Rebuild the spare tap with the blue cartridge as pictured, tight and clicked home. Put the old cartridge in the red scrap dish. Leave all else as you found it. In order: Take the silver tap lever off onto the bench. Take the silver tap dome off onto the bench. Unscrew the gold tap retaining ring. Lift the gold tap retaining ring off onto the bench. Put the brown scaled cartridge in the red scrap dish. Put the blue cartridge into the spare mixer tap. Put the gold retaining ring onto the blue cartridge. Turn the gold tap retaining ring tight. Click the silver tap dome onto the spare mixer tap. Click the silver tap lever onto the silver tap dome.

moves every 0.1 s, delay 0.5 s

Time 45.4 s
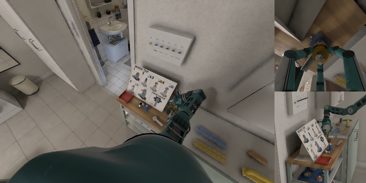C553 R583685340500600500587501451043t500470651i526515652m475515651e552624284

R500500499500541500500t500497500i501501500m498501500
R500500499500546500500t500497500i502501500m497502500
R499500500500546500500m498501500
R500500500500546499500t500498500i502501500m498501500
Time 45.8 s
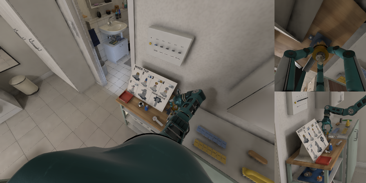C553 R583685340500600500582500443046t500469652i528516652m473515652e551626283

R500500500500546499500i502501500m498501500
R499500501500546500500t500498501
R499500501500544500500
R500500501501527499500
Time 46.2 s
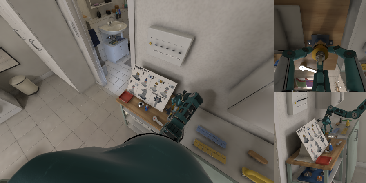C553 R583685340500600500535500406051t500466652i529517652m471517652e545634277

Rm499500501
R500500499500501500500
hold
Rt500504500i498499500m502499500
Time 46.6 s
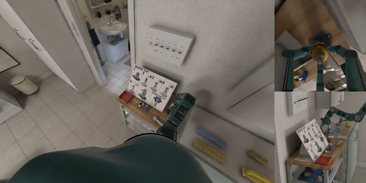C553 R583685340500600500468500405055t500464652i531518652m469518652e537640273

R499501500t500506500i496497500m505497500
hold
Rt500502500i499499500m502499500
Rt500506498i494496498m507496498
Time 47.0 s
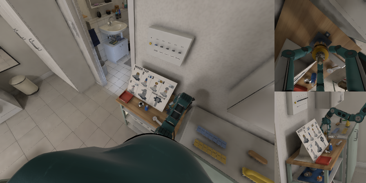C553 R583685340500600501453501412057t500463653i531518652m468519653e535641273

Rt500510497i489494496m511494496
R500500500499497500500t500510497i489494496
R500499499499479500500t500508497i491495497
R499499499500459500500t500507497i493496497m507496497
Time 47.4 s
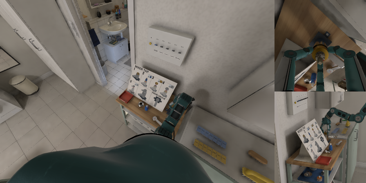C553 R583685340500600500453501412047t500468653i528516652m472516653e535641273

R500500499500450500500t500506498i494496498m506497498
R500499499500448501500t500507498
R500499500500448501500t500509497i491494496m509495496
R500500500500448501500t500510497i490494496
R500499500500449501500t500509497
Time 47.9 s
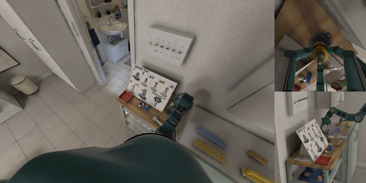C553 R583685340500600499473500404043t500470652i526515652m474515652e536640273

R500499500500452501500i490494496m510494496
R499499500501470501500t500510497i489493496
R499499500500489500500i489493496
Ri489493496m511493496
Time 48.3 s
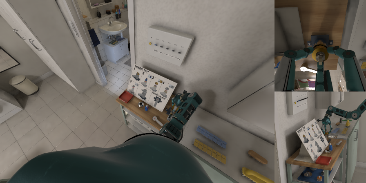C553 R583685340501600500548499412043t500470652i526515652m474515652e544635276

Ri489493496m510494496
R499499500500501500500t500507498i492495497m508495497
Rt500502499i497498499m503498499
R500499500500502500500t500499500i501500500m499500500
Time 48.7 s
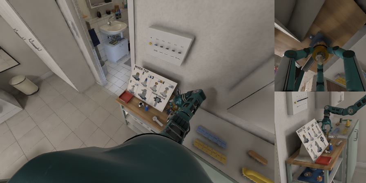C553 R583685340500600501587501451043t500470652i526515652m474515651e552625283

R499499500500509500500t500499500
R499499500500517500500t500498500i501501500m499501500
R500500499500530500500t500497500i502501500m498501500
R501500499500541500500t500496500i503502500m497502500
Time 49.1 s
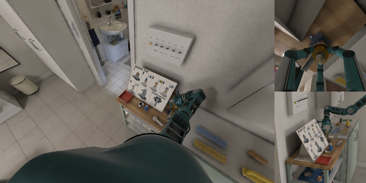C553 R583685340500600500587500451043t500470652i526515652m474515652e552624284

R500500500500546499500
R499500500500546499500t500498500m498501500
R499500500500546500500t500498500m498501500
R499500500501546500500
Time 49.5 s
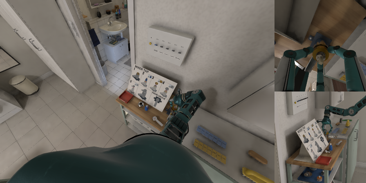C553 R583685340500600500576500436048t500468652i528516652m472516652e551627282

R499500501500547499500
R500500500500543499500
R500500501501527500500i501500500
hold
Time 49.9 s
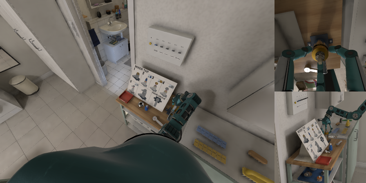C553 R583685340500600499519499402055t500464652i531518652m470518652e543636276

hold
hold
Rt500504500i496498500m503498500
hold
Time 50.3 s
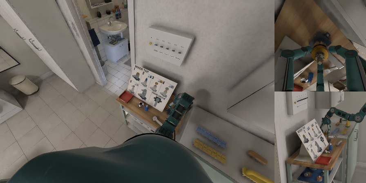C553 R583685340500600500456500410056t500463652i531518652m468518652e536640273

Rt500504500m503498500
Rt500504500i497498500m503498500
Rt500503499i496498499m504498499
Rt500512496i485491494m514492494
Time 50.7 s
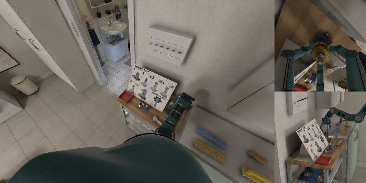C553 R583685340500600501453501412057t500463652i532518652m468518652e535641273

Rt500519492i476486488m523487489
Rt500520492i476486488m523487489
R499499500499489500500t500518493i478487489m521488490
R499499499499468500500t500516494i480488491m520489491
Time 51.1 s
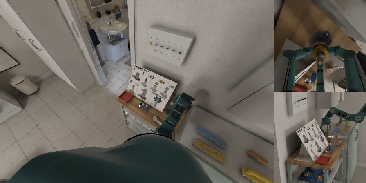C553 R583685340500600501453500412047t500468652i528516652m472516652e535641273

R500499499500454500500t500515494i481489491m518489492
R500499499500449500500t500515495i482489492m517490493
R500499500500448500500
R500500500500448501500t500514495i483490492m516490493
R500500500500448501500
